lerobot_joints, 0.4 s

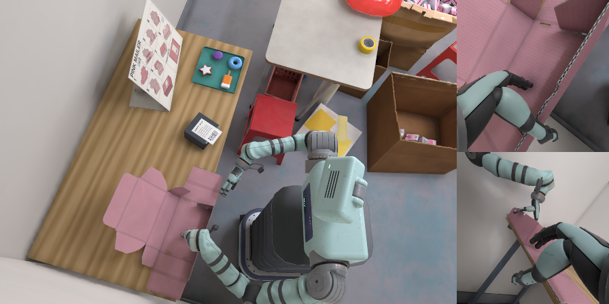R joints -11 27 -8 117 99 -51 -43, 353 -149 818, 26 56 -79, 57 57 59, 60, tips 13 3 105, 18 75 106, 3 76 105. L joints 44 16 -30 91 72 -121 55, 480 73 835, -33 20 -92, -80 46 39, 81, tips 13 8 103, 18 -88 105, 3 -95 104. Torso joints 253. Base. Camera 473 256 2380, -7 -35 -93, -100 -3 8
{"right_j1.pos": -10.9, "right_j2.pos": 27.3, "right_j3.pos": -8.0, "right_j4.pos": 117.0, "right_j5.pos": 99.4, "right_j6.pos": -51.3, "right_j7.pos": -42.9, "right_grip.pos": 74, "right_thumb_x.pos": 12.8, "right_thumb_y.pos": 2.9, "right_thumb_z.pos": 104.8, "right_index_x.pos": 18.2, "right_index_y.pos": 74.9, "right_index_z.pos": 105.6, "right_middle_x.pos": 3.3, "right_middle_y.pos": 75.5, "right_middle_z.pos": 105.0, "left_j1.pos": 44.0, "left_j2.pos": 15.9, "left_j3.pos": -29.8, "left_j4.pos": 90.8, "left_j5.pos": 72.3, "left_j6.pos": -121.4, "left_j7.pos": 55.4, "left_grip.pos": 100, "left_thumb_x.pos": 12.9, "left_thumb_y.pos": 7.9, "left_thumb_z.pos": 102.5, "left_index_x.pos": 17.6, "left_index_y.pos": -88.1, "left_index_z.pos": 104.6, "left_middle_x.pos": 3.0, "left_middle_y.pos": -95.2, "left_middle_z.pos": 104.2, "t1.pos": 252.8, "forward.pos": 0.0, "left.pos": 0.0, "turn_left.pos": 0.0}

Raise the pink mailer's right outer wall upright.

{"right_j1.pos": -15.7, "right_j2.pos": 10.7, "right_j3.pos": -3.2, "right_j4.pos": 101.2, "right_j5.pos": 123.8, "right_j6.pos": -55.4, "right_j7.pos": -83.2, "right_grip.pos": 74, "right_thumb_x.pos": 12.9, "right_thumb_y.pos": 2.9, "right_thumb_z.pos": 104.9, "right_index_x.pos": 18.2, "right_index_y.pos": 74.6, "right_index_z.pos": 105.5, "right_middle_x.pos": 3.3, "right_middle_y.pos": 76.2, "right_middle_z.pos": 105.5, "left_j1.pos": 44.1, "left_j2.pos": 15.6, "left_j3.pos": -30.1, "left_j4.pos": 88.7, "left_j5.pos": 73.2, "left_j6.pos": -122.3, "left_j7.pos": 55.5, "left_grip.pos": 95, "left_thumb_x.pos": 13.7, "left_thumb_y.pos": 6.5, "left_thumb_z.pos": 103.0, "left_index_x.pos": 17.6, "left_index_y.pos": -89.1, "left_index_z.pos": 104.3, "left_middle_x.pos": 4.0, "left_middle_y.pos": -78.5, "left_middle_z.pos": 107.7, "t1.pos": 252.7, "forward.pos": 0.0, "left.pos": 0.0, "turn_left.pos": 0.0}
